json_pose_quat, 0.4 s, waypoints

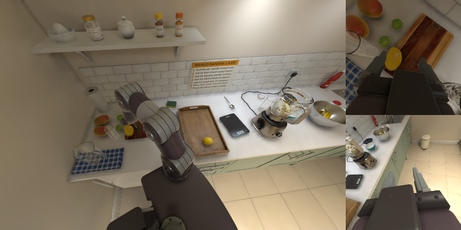R 488 -307 1301, 88 0 -47, 0 -100 0, 51. L -79 670 1068, -12 61 -78, 99 14 -4, 90. Base. Head 62 52. Camera -25 68 1776, 29 55 -79, 88 -47 0
{"right": {"position": [0.488, -0.307, 1.301], "rotation": [0.001, -0.858, 0.000, -0.514], "gripper": 0.051}, "left": {"position": [-0.079, 0.670, 1.068], "rotation": [0.260, -0.626, -0.707, -0.201], "gripper": 0.090}, "base": [0.000, 0.000, 0.000], "head": [1.085, 0.904]}

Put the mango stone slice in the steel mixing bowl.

{"right": {"position": [0.489, -0.307, 1.301]}, "left": {"position": [-0.105, 0.664, 1.016], "rotation": [0.236, -0.646, -0.691, -0.222]}, "head": [1.084, 0.904]}
